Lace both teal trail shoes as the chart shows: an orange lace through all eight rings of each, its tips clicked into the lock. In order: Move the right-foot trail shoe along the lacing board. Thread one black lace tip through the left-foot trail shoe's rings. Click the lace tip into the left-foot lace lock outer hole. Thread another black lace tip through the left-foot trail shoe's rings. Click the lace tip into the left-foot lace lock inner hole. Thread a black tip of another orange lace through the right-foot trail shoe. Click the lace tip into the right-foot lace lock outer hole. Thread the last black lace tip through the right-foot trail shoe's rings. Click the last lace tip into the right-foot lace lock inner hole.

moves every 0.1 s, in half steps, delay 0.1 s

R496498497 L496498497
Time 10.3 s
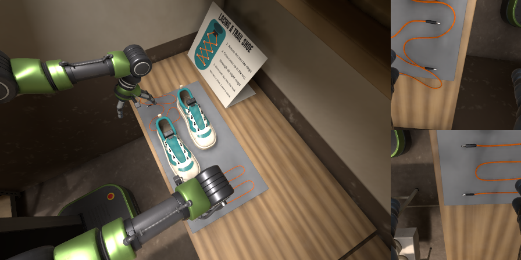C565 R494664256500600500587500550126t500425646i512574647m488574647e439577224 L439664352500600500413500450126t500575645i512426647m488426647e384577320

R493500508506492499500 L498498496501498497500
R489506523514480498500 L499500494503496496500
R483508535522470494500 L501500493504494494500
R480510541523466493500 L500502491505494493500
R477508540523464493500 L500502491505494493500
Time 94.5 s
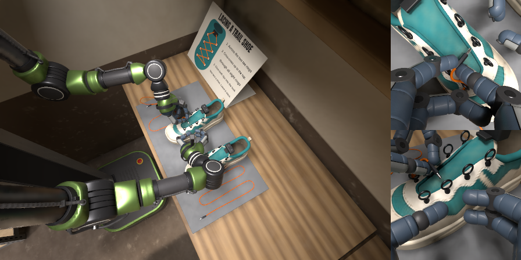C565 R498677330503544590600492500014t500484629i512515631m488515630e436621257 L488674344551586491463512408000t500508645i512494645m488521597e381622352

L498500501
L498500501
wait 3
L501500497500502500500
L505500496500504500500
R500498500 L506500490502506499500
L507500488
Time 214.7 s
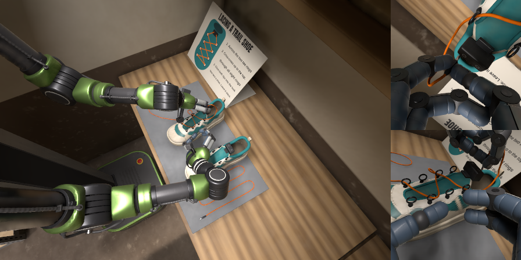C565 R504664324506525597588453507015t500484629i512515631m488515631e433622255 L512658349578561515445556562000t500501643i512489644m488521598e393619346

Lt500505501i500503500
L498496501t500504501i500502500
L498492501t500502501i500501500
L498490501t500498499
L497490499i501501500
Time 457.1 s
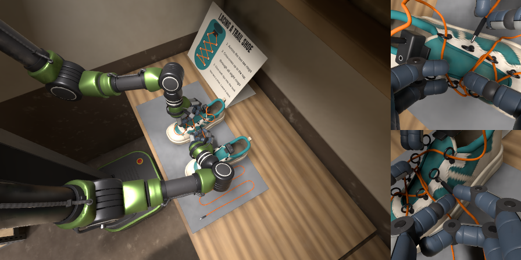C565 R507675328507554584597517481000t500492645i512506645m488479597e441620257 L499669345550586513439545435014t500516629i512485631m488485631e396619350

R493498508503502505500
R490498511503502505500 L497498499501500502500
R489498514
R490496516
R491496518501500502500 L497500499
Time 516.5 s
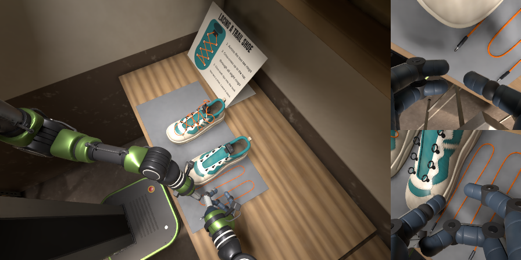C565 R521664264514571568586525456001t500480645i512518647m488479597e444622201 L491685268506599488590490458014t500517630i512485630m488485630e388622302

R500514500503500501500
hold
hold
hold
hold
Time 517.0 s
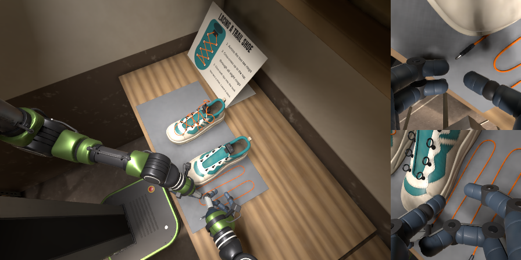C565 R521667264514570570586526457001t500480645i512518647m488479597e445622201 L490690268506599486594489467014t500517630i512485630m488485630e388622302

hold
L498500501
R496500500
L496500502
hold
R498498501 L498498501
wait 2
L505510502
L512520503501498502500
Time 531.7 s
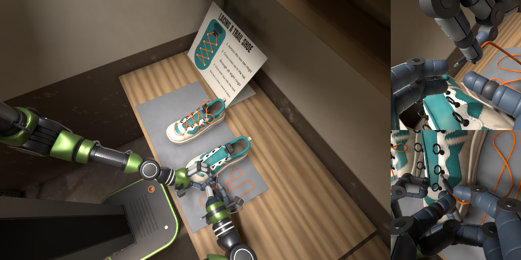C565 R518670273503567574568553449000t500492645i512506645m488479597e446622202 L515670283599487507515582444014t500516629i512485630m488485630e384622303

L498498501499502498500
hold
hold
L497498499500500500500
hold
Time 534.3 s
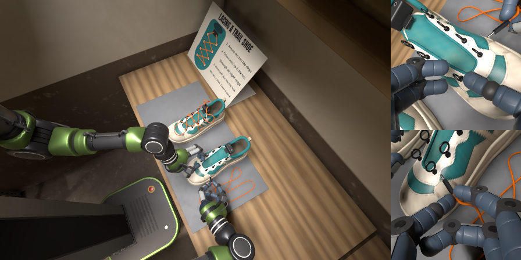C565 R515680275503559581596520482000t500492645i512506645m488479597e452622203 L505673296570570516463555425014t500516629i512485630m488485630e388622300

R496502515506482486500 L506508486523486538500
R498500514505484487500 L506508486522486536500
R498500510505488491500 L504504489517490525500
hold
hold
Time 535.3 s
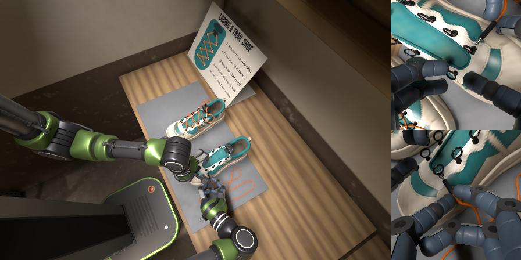C565 R515680278499555584599511494000t500492645i512506645m488479597e456622205 L506675294548581533455555430014t500516629i512485630m488485630e402622300

R492496515499502503500
R490496516
R491494518
R490496516
R492496515504500505500 L498500501499500498500
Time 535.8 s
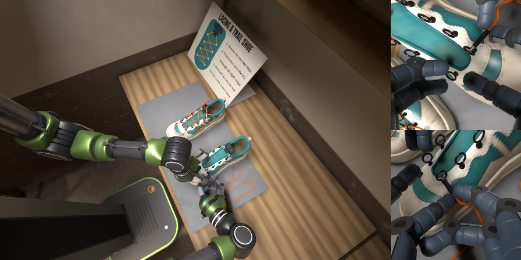C565 R513680281499556583599513493000t500492645i512506645m488479597e455622205 L506675294548581533455555430014t500516629i512485630m488485630e402622300

R491500513511500510500
R493500512519500515500
R494500512519500517500
R495500509515500513500t500501500
hold
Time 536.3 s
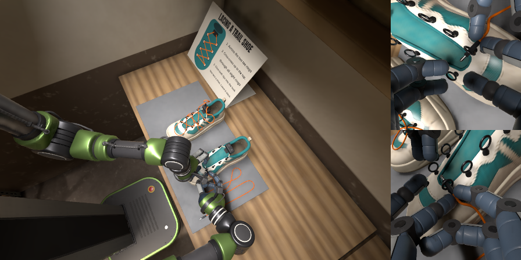C565 R512680284495547588597522494000t500492645i512506645m488479597e459621206 L506675294549581533455555430014t500516629i512485630m488485630e401622300

Rt500502500
hold
R498500501
R498500501 L500498500
Ri500497499
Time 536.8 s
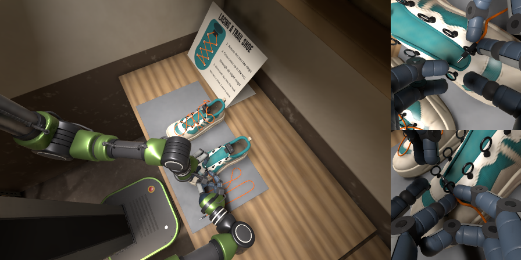C565 R512680284494545589597524495000t500493645i512506645m488479597e459621206 L506675294549581533455555430014t500516629i512485630m488485630e401622300

Rt500501499 L501502497503496496500
Ri500498499 L505508493506488490500
L508512489509484487500
Rt500501499i500496498 L510512493506486488500
Ri500495498 L507510497504492494500
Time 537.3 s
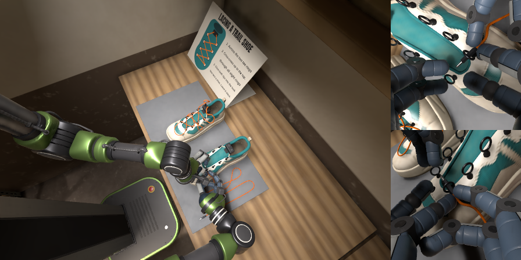C565 R512680284494545589597524495000t500492645i512506645m488479597e459621206 L508676294550578538461559429014t500516629i512485630m488485630e401622299

Ri500494497 L507510501
Rt500501500 L505508502
hold
Rt500502501i500495498
L498500501
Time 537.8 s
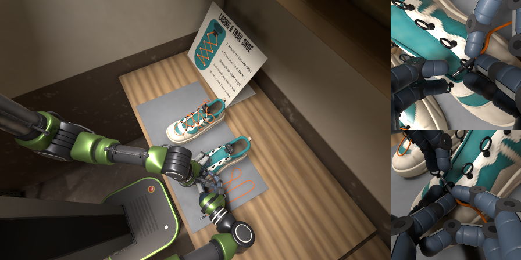C565 R512680284494545589597524495000t500492645i512504644m488479597e459621206 L509678293551576541465561429014t500516629i512485630m488485630e402622299

Rt500503501i500496499
hold
hold
hold
L496500502
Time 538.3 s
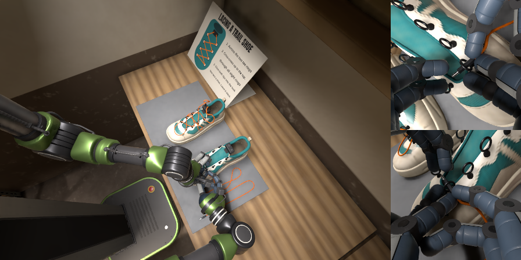C565 R512679284494545589597524495000t500493646i512504645m488479598e459621206 L509678293551576541465561429014t500516629i512485630m488485630e402622299

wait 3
Lt500496500i500504500m500504500
Lt500495500i500505500m500505500
Lt500495500i500505500
Lt500495500i500505500m500505500
Lt500495500i500505500m500505500
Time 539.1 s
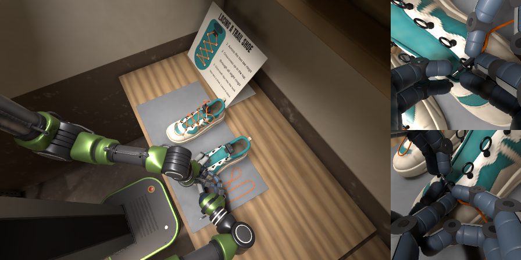C565 R512679284494545589597524495000t500493646i512504645m488479598e459621206 L509678293551576541465561429005t500511629i512489630m488489630e402622299

Lt500495500i500505500m500505500
Lt500499500i500501500m500501500
Lt500497498i500502499m500502499
Lt500496498i500503499m500503499
Li500504498m500503498
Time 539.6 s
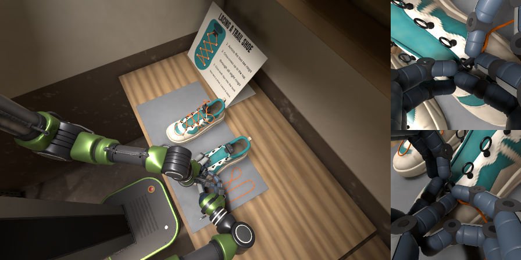C565 R512679284494545589597524495000t500493646i512504645m488479598e459621206 L509678293551576541465561429000t500506629i512493630m488494630e402622299

Lt500498499i500502499m500502499
Li500503498
Rt500497499i500503500 Li500503499
hold
hold
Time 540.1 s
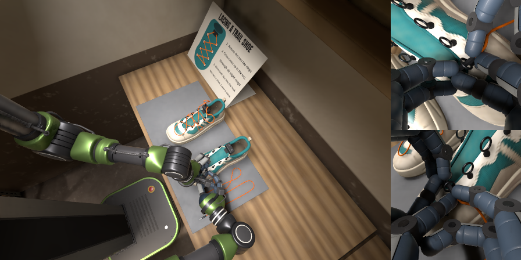C565 R512680284494545589597524495000t500492646i512505645m488479598e459621206 L509678294551576541465561429000t500504628i512495630m488495630e402622299

Rt500497499i500503500
Rt500496500i500504500
Rt500495501i500504501
Rt500497501i500505501 Lt500498499m500502499
Rt500500501i500505501 Lt500497499i500502498m500503499
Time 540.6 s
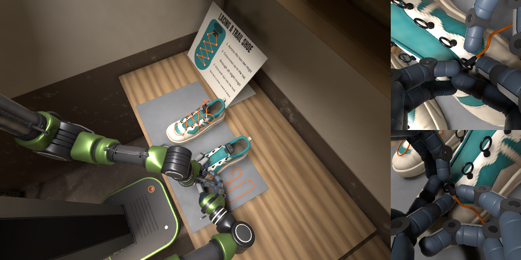C565 R512680284494545589597524495000t500489645i512510645m488479597e459621206 L509678294551576541465561429000t500505628i512495630m488495630e402622299

Ri500505501 Lt500498499m500502499
Rt500501500i500505501 Li500502499m500502500
Rt500501500
hold
hold
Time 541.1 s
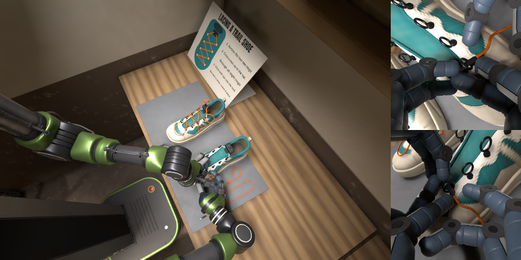C565 R512680284494545589597524495000t500489645i512516646m488479597e459621206 L509678294551576541465561429000t500504628i512495630m488496630e402622299

L496496506507500501500
L495492509513500505500
L493490512519500507500
L493488512519500507500
Rt500501501 L494488514519500507500
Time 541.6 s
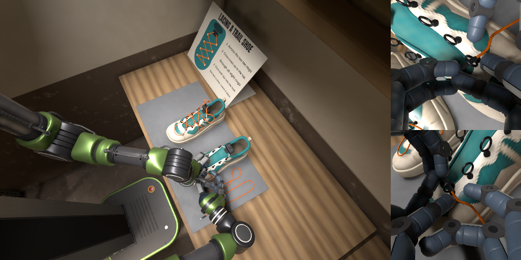C565 R512680284494545589597524495000t500489645i512517646m488479597e459621206 L508677295549574547463566435000t500504628i512495630m488496630e403622299

L494486514518500505500
L494486512517504498500
Rt500501499 L494486510516510488500
L493488508515518475500
Rt500500498 L493488508513522467500
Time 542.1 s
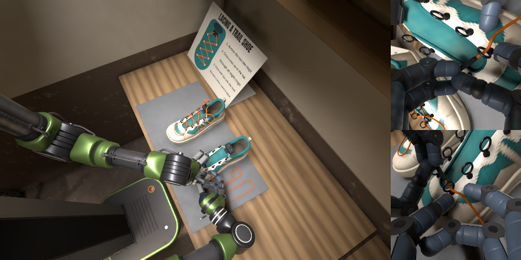C565 R512680284494545589597524495000t500489646i512517646m488479597e459621206 L508674298554565553463575445000t500504628i512495631m488496630e400622299

R497496499t500500498 L494486505513526463500
R497494495t500500498 L495484504514528464500
R498488487t500499500 L495484507516528464500
R497484484t500500501 L495484507517528465500
R496480487504506503500i500501500 L495486507517528467500
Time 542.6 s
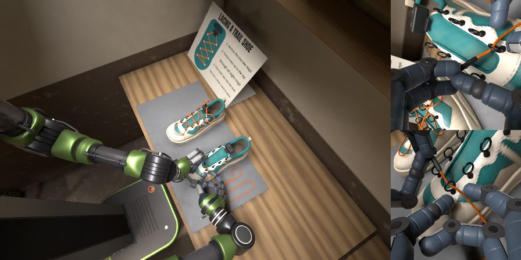C565 R512679283494545589597524495000t500489644i512517646m488479597e459621206 L508671299576545547474587458000t500504628i512496631m488496630e388622302

R489476492506510508500t500500501 L494484505519530466500
R484474499511516514500 L496482506520530468500
R478474506513520518500 L494482505520528468500
R477474511517524521500 L495486504518522473500
R476476514517524525500 L495490503515516480500
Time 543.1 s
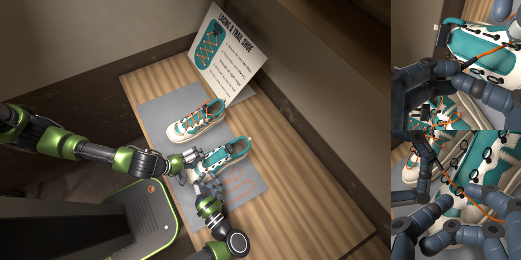C565 R509673283500538592593534486000t500489645i512518646m488479597e451622203 L507667300593518533490597476000t500504628i512496631m488496630e375620305

R480482518517522530500 L496494502509510487500
R484492521514520533500 L498496501
R490498516509514524500
R495500507
hold
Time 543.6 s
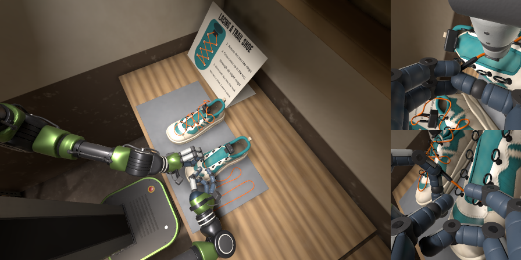C565 R506671286506531595583552478000t500489645i512518646m488479597e447622202 L507666301595511529494598481000t500504628i512496631m488496630e374620305

hold
R497496508503500496500
R498494519505500491500
R497494526506502488500
R497496526505502487500
R497502521505502491500
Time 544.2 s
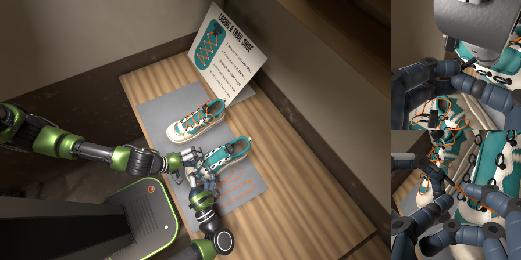C565 R506670289508528596584549479000t500489645i512518646m488479597e447622202 L507666301595511529494598481000t500504628i512496631m488496630e374620305

R502506517
R504506509
R507502505
hold
hold
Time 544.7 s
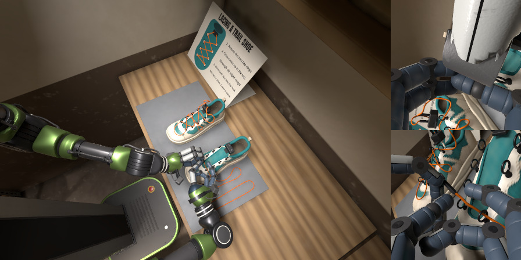C565 R507671292509527596586547479000t500489645i512518646m488479597e449622203 L507666301595511529494598481000t500504628i512496631m488496630e374620305

hold
Rt500503500i500497501
Ri500496500
Ri500496500
Ri500495499
Ri500495499
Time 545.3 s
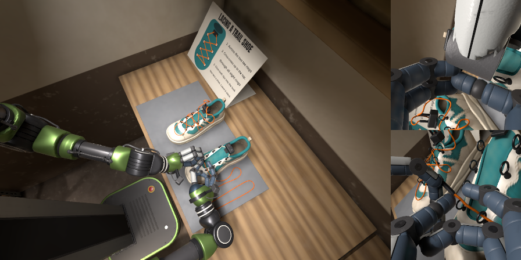C565 R507671292509527596586547479000t500492645i512514647m488479597e449622203 L507666301595511529494598481000t500504628i512496631m488496630e374620305

Ri500495499
Ri500495499
Ri500495499
Ri500495498
Rt500501499
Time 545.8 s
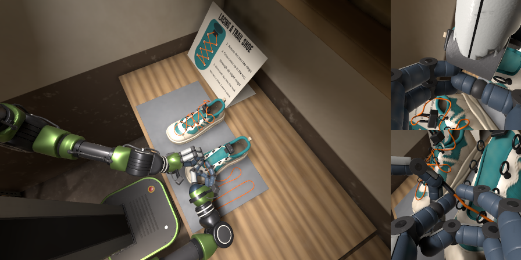C565 R507671292509527596586547479000t500492645i512508646m488479597e449622203 L507666301595511529494598481000t500504628i512496631m488496630e374620305

Rt500502499i500497499
Rt500503498
hold
Ri500496499 Lt500498500
Ri500495498 Lt500502500i500499499m500498499
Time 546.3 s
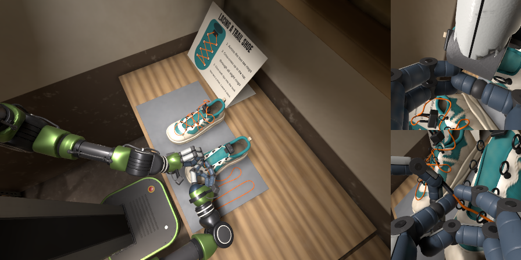C565 R507671292509527596586547479000t500493644i512507645m488479597e449622203 L507666301595511529494598481000t500504628i512496631m488496630e374620305

Rt500501500i500494498 Lt500508501i500493500m500493500
Lt500512501i500490500m500490500
Rt500501501i500494497 Li500491501m500491501
Lt500506501i500494500
hold
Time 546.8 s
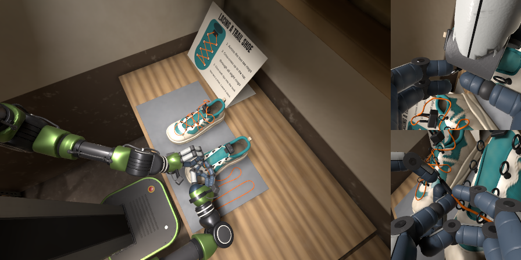C565 R507671292509527596586547479000t500492645i512505645m488479597e449622203 L507666301595511529494598481009t500514629i512487631m488487630e374620305

hold
hold
hold
hold
hold
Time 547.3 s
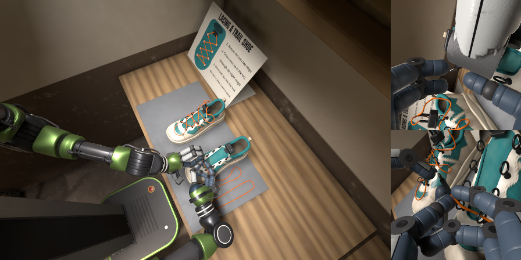C565 R507671292509527596586547479000t500492646i512504644m488479597e449622203 L507666301595511529494598481014t500516630i512485630m488485631e374620305

L497498499
L490496498
L484494499
L478492500
L479490501
L478488504
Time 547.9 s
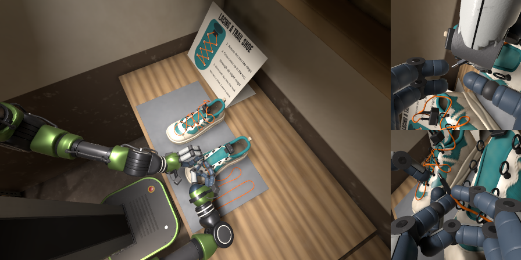C565 R507671292509527596586547479000t500492646i512504644m488479597e449622203 L506665301595511529494598481014t500516630i512484630m488485631e372619306

L478486506
hold
hold
hold
hold
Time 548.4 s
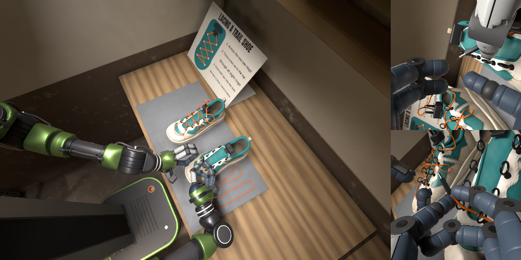C565 R507671292509527596586547479000t500492646i512504644m488479597e449622203 L502663302595511529494598481014t500516630i512484630m488485631e368618306

hold
hold
hold
hold
hold
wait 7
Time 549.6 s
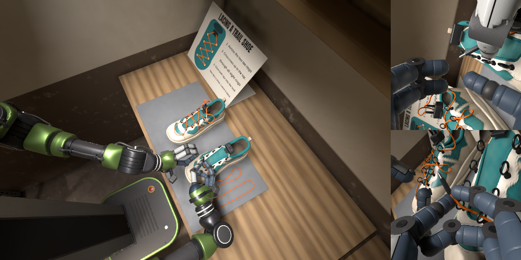C565 R507671292509527596586547479000t500492646i512504644m488479597e449622203 L502663302595511529494598481014t500516630i512484630m488485631e369618306

hold
hold
hold
hold
hold
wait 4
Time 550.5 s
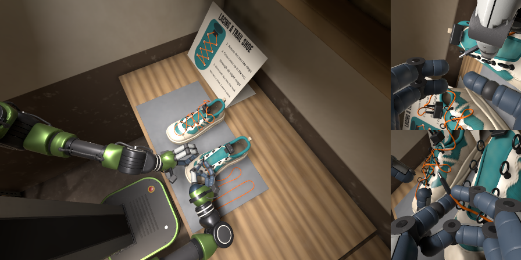C565 R507671292509527596586547479000t500492646i512504644m488479597e449622203 L502663302595511529494598481014t500516630i512484630m488485631e369618306

hold
hold
hold
hold
hold
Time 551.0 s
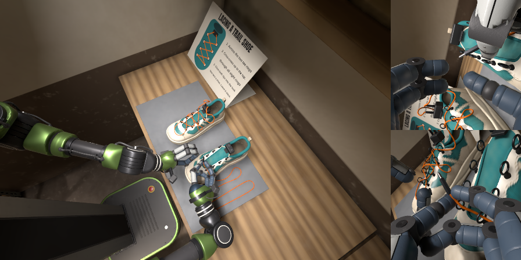C565 R507671292509527596586547479000t500492646i512503644m488479597e449622203 L502663302595511529494598481014t500516630i512484630m488485631e369618306

hold
Rt500500498i500502501
Rt500499499
Rt500498499i500503502
Rt500500499i500501501
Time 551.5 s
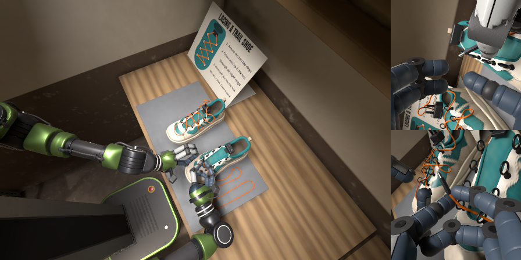C565 R507671292509527596586547479000t500492645i512504644m488479597e449622203 L502663302595511529494598481014t500516630i512484630m488485631e369618306

Rt500501500
Ri500499499
hold
hold
hold
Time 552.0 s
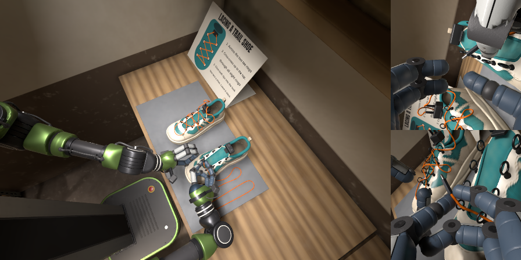C565 R507671292509527596586547479000t500492645i512505645m488479597e449622203 L502663302595511529494598481014t500516630i512484630m488485631e369618306

Ri500499500
hold
hold
hold
R501498497491496495500 L500502504489494510500
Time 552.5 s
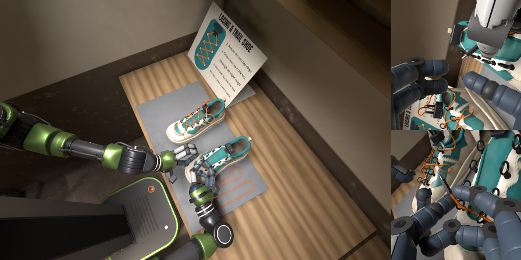C565 R507671292509527596586547479000t500492645i512505645m488479597e449622203 L502663302595511529494598481014t500516630i512484630m488485631e369618306

R505498497485494492500 L503506510477488518500
R507498497479492488500 L504506513467484525500
R507500497478492486500 L504508513466484525500
R507500497476492487500 L504508513464486526500
R507500497476492487500 L504510513464486526500
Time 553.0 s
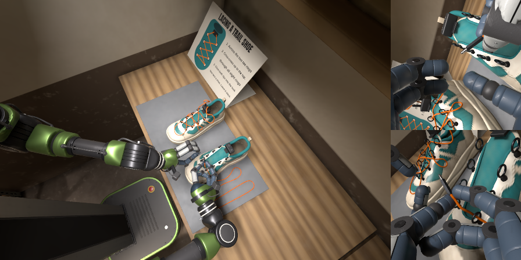C565 R509671292507537593590538478000t500492645i512505645m488479597e449622203 L503665304589529534484591463014t500516630i512484630m488485631e372619303

R505498497476492487500 L505508515461488525500
R505498497478492486500 L505508515460490524500
R505498497478494486500 L505508515460492524500
R505498497478494486500 L504508513459494522500
R506498499476494487500 L504508513459496522500
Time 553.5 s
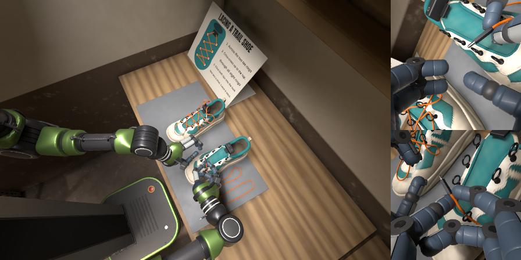C565 R510672291506552585594525477000t500492645i512505645m488479597e449622203 L504668307579554528473573437014t500516630i512484630m488485631e379621299

R504498500475494485500 L504508513459498520500
R504498500475496485500 L506508513458500518500
R504498500475496485500 L505510511457502516500
R504498498476496487500 L505510511456502515500
R504496500478496486500 L504510509456504515500
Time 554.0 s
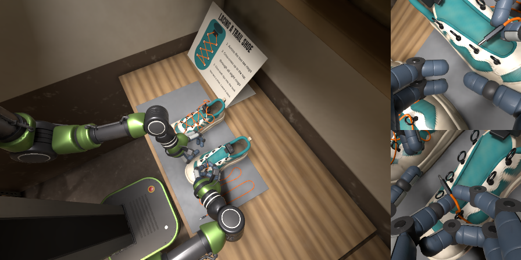C565 R511672291509564576597513478000t500492645i512505645m488479597e449622203 L505670309571569511466548420014t500516630i512484630m488485631e387622298

R504498500478498486500 L504510509455506513500
R503498501477498484500 L504508509454508511500
R503498501477498484500 L503510507454508511500
R503498501475498485500 L503510505456510510500
R503498501477500484500 L503510501456510510500
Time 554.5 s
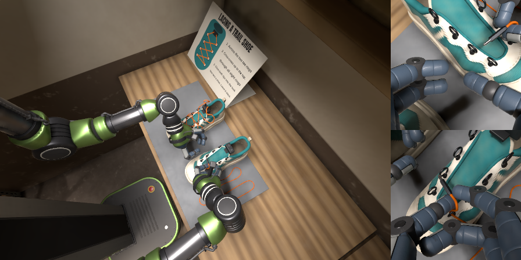C565 R513672291516576563598497479000t500492645i512505645m488479597e450622204 L506673311563575481458513410014t500516630i512484630m488485631e401622302

R503498501477500484500 L504508498455512508500
R503498501477500484500 L505508497455510508500
R503498501477500484500 L505508496456510510500
R501498502477502484500 L505508496457510512500
R501500502478502486500 L503508496459510511500
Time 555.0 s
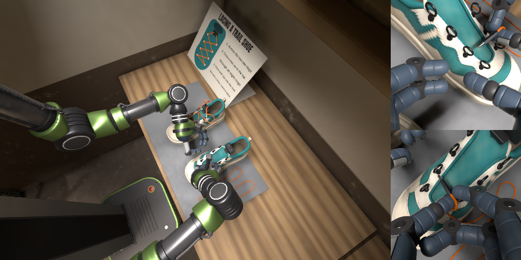C565 R514672291524583550597484480000t500492645i512505645m488479597e450622205 L507675310557569455452483414014t500516630i512484630m488485631e410621308

L501504497470506508500
hold
hold
R497496499499500498500
hold
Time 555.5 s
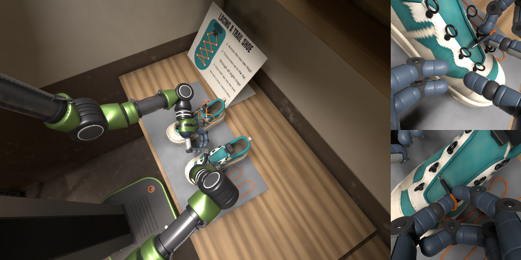C565 R515673291529586542595476482000t500492645i512505645m488479597e451622206 L507676309551561440450465421014t500516630i512484630m488485631e418619314

R497498499
R499500498
R500502500504500503500
R499504503510502506500 L500500500499500498500
R498504505514502506500
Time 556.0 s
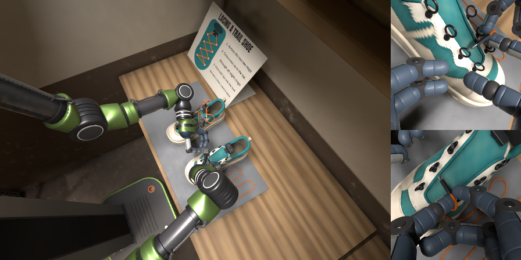C565 R514673291529586543596477481000t500492645i512505645m488479597e451622206 L507676309551561440450465421014t500516630i512484630m488485631e418619314

R495504509512502506500 L499500498497500499500
R494504512508502503500 L499498498497500499500
R494504514
R494504516 L498500501499500498500
R494504516 L497500499499500498500
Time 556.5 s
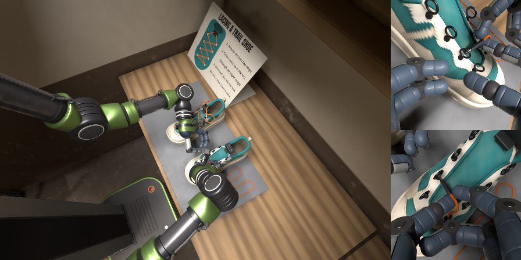C565 R514674294527584547596481478000t500492645i512505645m488479597e451622206 L507676309552560439449464422014t500516630i512484630m488485631e419619314

R496502515498494496500 L497500499
R498500514495486489500 L499498498497500499500
R499498512490476483500 L499500498497500499500
R499498512488472479500 L500500500496500497500
R498498510487468477500
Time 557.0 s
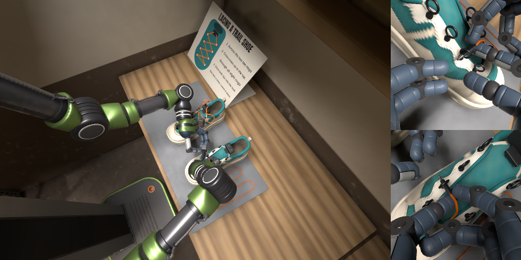C565 R514674297529584547596474488000t500492645i512505645m488479597e452622208 L508676309552558438449463422014t500516630i512484630m488485631e419619314

R499498512489468477500 L497500499499498498500
R498498510490472478500 L497498499499498498500
hold
Rt500501500 L499498498
hold
